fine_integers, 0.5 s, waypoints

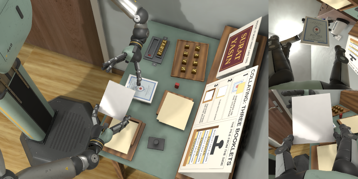R 460 -59 153, 5 97 -25, 98 -10 -20, 114, tips 0 -67 146, 23 78 145, 0 65 148, -23 79 145. L 474 104 212, -7 -100 -5, 95 -5 -29, 126, tips 0 74 145, 23 -94 136, 0 -72 147, -23 -95 136. Base. Camera 738 -511 1413, -15 42 -90, 96 27 -4
46044,-5892,15251,-15359,-11847,-9787,11431,0,-6703,14607,2303,7792,14516,0,6498,14787,-2303,7944,14473,47374,10409,21156,11472,14426,-14460,12610,0,7413,14547,2303,-9401,13620,0,-7211,14748,-2303,-9491,13579,0,0,0

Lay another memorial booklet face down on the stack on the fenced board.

48481,-10431,11098,-18111,-15421,-7878,9934,0,-3904,14904,2303,7783,14523,0,2241,14823,-2303,7933,14481,48596,10255,20356,6193,20944,-16626,12610,0,7558,14497,2303,-10286,12972,0,-7354,14713,-2303,-10238,12899,8,-1,0
